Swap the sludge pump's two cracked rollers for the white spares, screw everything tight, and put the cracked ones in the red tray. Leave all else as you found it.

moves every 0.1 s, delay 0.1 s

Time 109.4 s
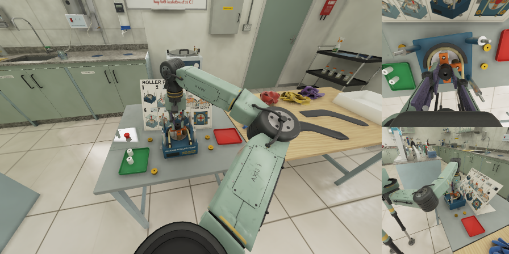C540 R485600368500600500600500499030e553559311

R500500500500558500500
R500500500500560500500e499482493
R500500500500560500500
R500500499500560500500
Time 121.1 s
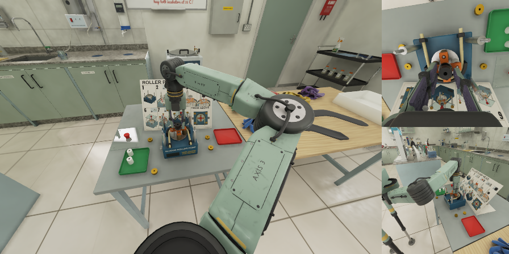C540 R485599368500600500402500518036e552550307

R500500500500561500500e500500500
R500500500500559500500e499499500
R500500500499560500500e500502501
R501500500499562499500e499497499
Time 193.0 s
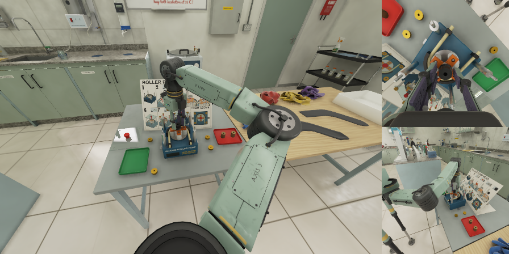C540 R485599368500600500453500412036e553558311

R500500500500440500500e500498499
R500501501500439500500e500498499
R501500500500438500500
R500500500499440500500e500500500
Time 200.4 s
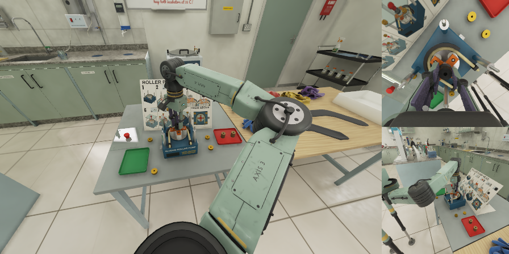C540 R485599368500600500567500426027e552552308

R500500500500561500500e499496499
R500500500500560500500e500503502
R500500500500562500500
R500500500500561500500e499499500
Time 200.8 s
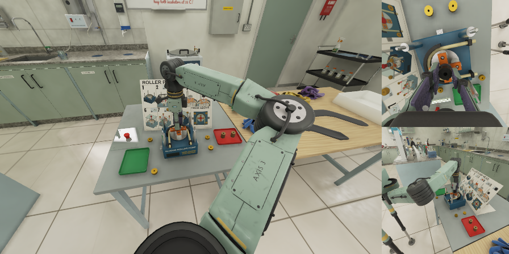C540 R485599368500600500472500404027e552549307

R500500500500560500500e499500501
R500500500500561500500e500503502
R500500500500561500500e499500501
R500500500500560500500e500502501
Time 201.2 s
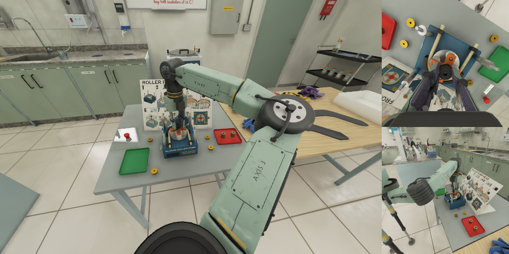C540 R485599368500600500408500462027e552550307

R500500500500560500500e500502501
R500500500500560500500e499497499
R500500500500560500500e499499500
R500500500500561500500e500499500
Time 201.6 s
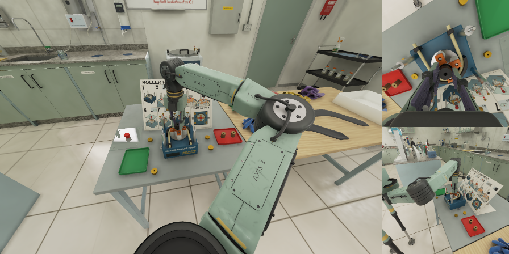C540 R485599368500600500413500548027e552549307

R500500500500560500500e500501501
R500500500500557500500
R500500500500537500500
R500500500500513500510
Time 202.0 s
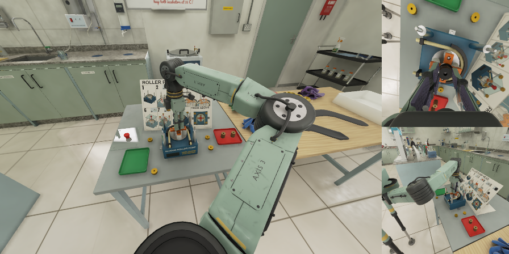C540 R485599368500600500470500595027e551548307

R500500500500479500500
R500500500500453500500
R500500500500442500500e503521508
R500500500500440500500
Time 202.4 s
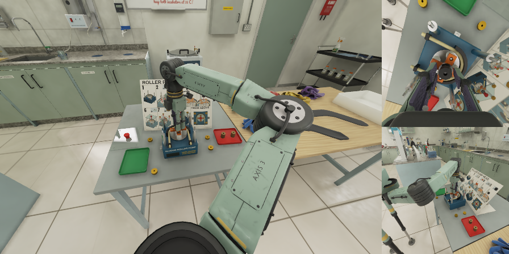C540 R485599368500600500425500566037e552553309

R500500500500439500500
R500500500500441500500
R500500500500441500500e500504502
R500501500500439500500e499500501
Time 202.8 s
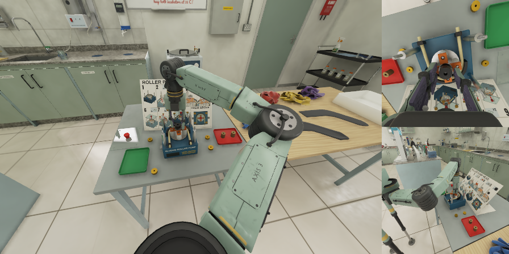C540 R485599368500600500401500483037e553558311

R500500500500438500500
R500500500500440500500e499498500
R500500501500441500500
R500500500500439500500e500498499
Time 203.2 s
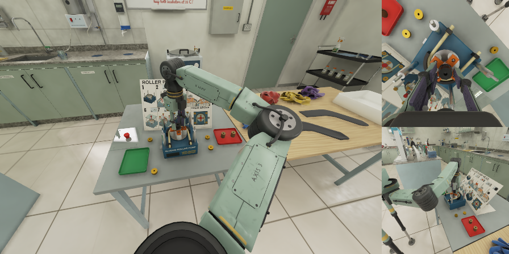C540 R486599368500600500452500412037e553559311

R500501500500439500500e500498499
R500500500500439500500
R500499500500440500500e500497499
R500500500500439500500
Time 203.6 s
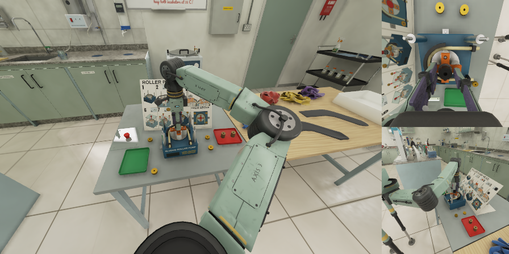C540 R485599368500600500539500408037e553558311

R500500499500440500500e500499500
R500501500499440500500e499498500
R500500501500440500500
R500500500500440500500e500498499
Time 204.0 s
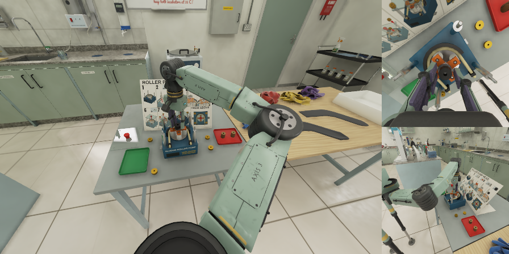C540 R486599368500600500596500473037e553559311

R500500500500439500500
R500499500500442500479e501505501
R500500500500462500500
R500500500500484500500
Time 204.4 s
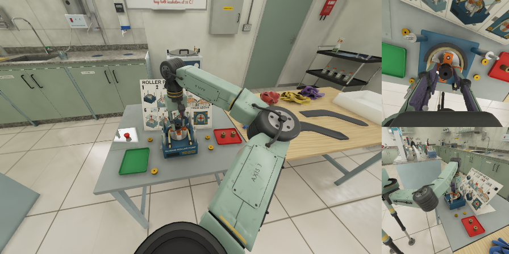C540 R486599368500600500588500547031e553560311

hold
R500500500
hold
hold
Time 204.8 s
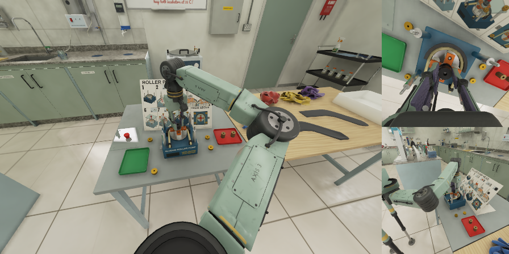C540 R486599368500600500586500550027e553560312

R500500500500524500500
R500500500500547500500
R500500500500557500500
R500500500500558500500
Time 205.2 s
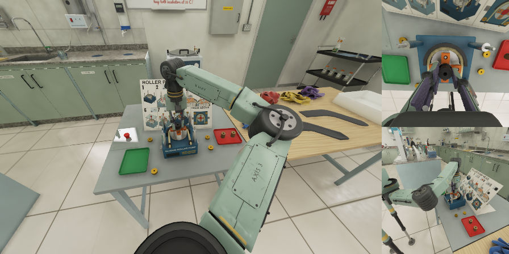C540 R486599368500600500600500497027e553557310

R500500500500557500500
R500500500500558500500e497481493
R500500500500557500500
R500500500500558500500e499496499
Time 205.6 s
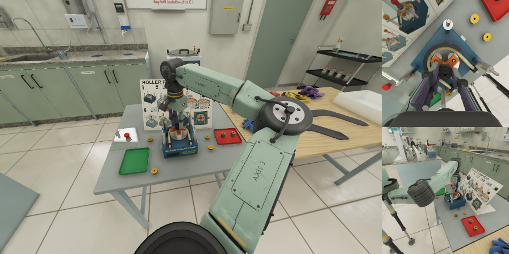C540 R485599368500600500572500430027e552551308

R500500501500558499500
R500500501500557500500e499502502
R500500501500558500500
R500500501500559500500e500504502
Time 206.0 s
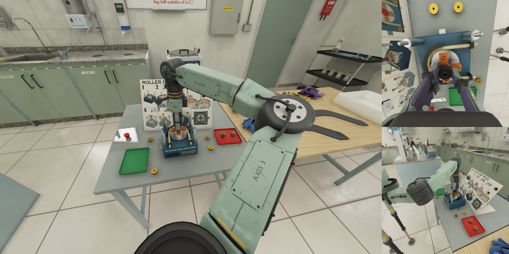C540 R485599368500600500485500401027e552549307

R500500501500559500500
R500500501500558500500e500501501
R500500501500558500500e500501501
R500500501500557500500e499499500
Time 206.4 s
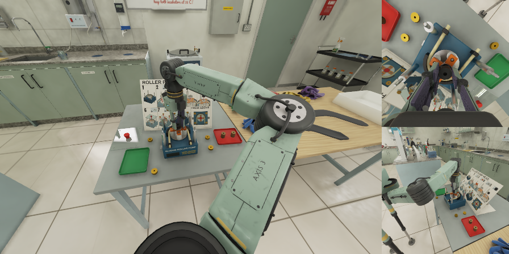C540 R485600368500600500421500439027e552550307

R501500501500558500500e500502501
R501500501500558500500
R501500500500558500500e500500500
R501500500500557500500e500500500
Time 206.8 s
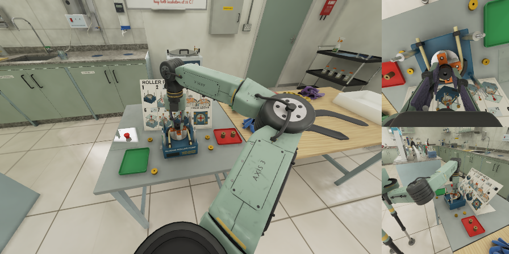C540 R485600368500600500405500530027e552549307

R501500500500558500500e501505502
R501500500500557500500
R500500500500558500500e500501500
R500500499500558500500e500501501
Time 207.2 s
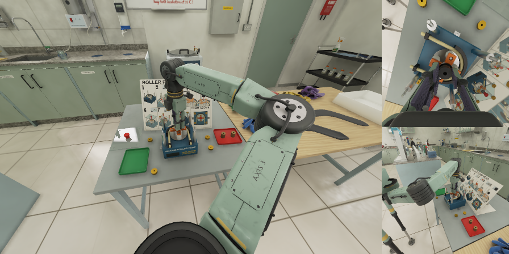C540 R486599368500600500459500591027e552550307

R499500499500559500500
R499500500500557500500
R498500500500540500500
R500500500500518500500
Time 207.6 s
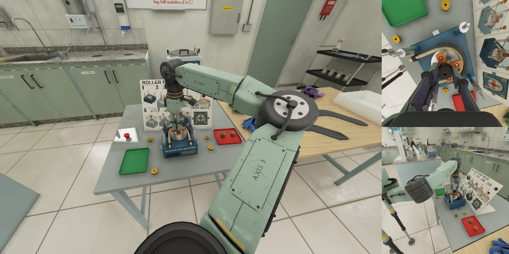C540 R486600368500600500530499595028e551546306

hold
hold
R500500500500501500510
R500500500500501500509
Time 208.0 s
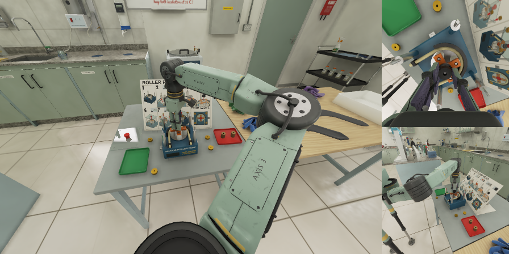C540 R486600368500600500534500594027e551545306

hold
hold
R500498500500500500507
R500490500
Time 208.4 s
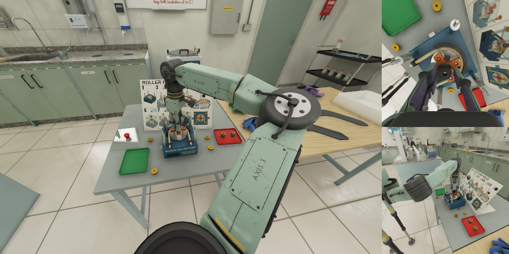C540 R486600368500600500534500594036e551545305

R498480500
R489475501
R477475504500497500500
R461480507500481500500
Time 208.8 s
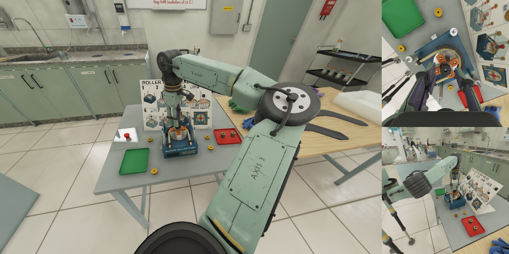C540 R481590369500600500533500594043e546541307

R449486509500463500500
R442493510500452500500e455512533
R440498511500448500500e452516532
R442504511500448500500e451517528
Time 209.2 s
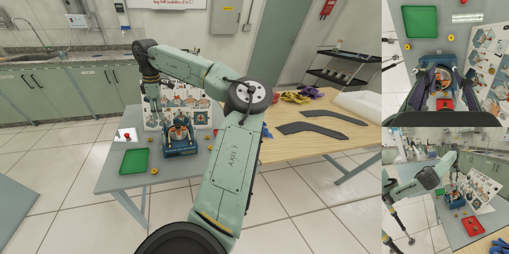C540 R457586373500600499469501595043e528545320

R442509510501448500500
R443514510501447500500
R443518510501446501500
R445524510501445501500
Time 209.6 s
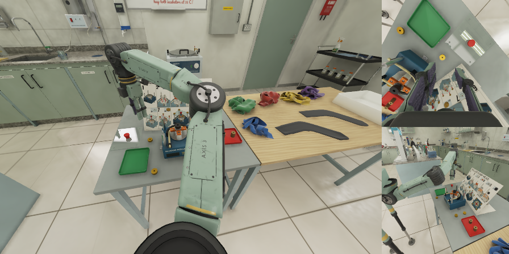C540 R433591378500600499411501545043e505552329

R448530510501446501500
R455537509501447501500
R463544507501448501500
R475547505501448501500
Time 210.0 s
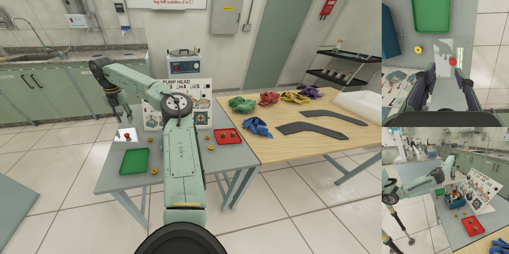C540 R413606382500600499405500467043e486562332

R486544503501452501500
R495534502501468501500
R498524501501485500500
R500512501501496500500
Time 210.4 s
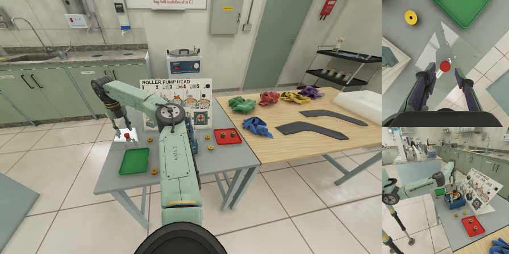C540 R409621382500600500432500427043e484570334

R500504500
hold
hold
R500507500
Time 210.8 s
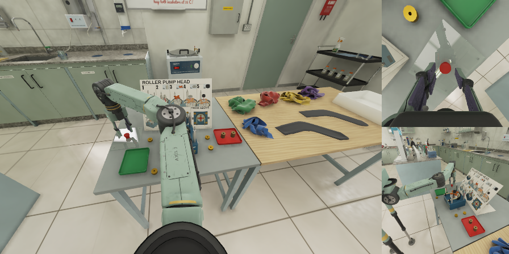C540 R409622382500600500432500426043e485571334

R500514500
R500515500
R500512500
hold
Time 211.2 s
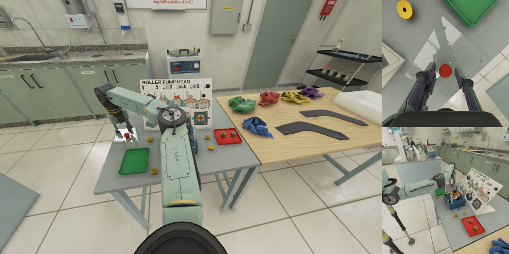C540 R409628382500600500432500426043e485573334

hold
R500500501
R500500500500500500477
R500501500
R500501500
